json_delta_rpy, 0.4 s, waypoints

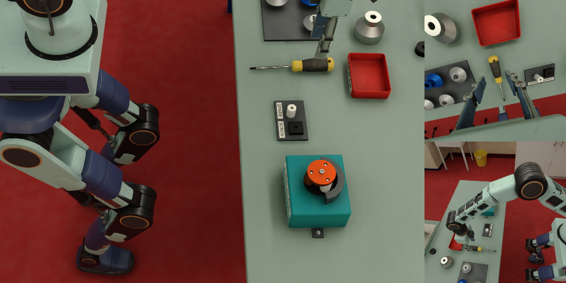R 593 84 859, -5 0 -100, 3 -100 0, 55. Base. Camera 337 -857 1891, 1 54 -84, 100 0 1

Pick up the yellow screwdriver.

{"arm": {"position": {"x": 8.2, "y": -1.8, "z": -71.9}, "rotation": {"roll": -0.7, "pitch": 15.3, "yaw": -0.5}}, "base": {"forward": -0.1, "left": 0.0, "turn_left": 0.0}}
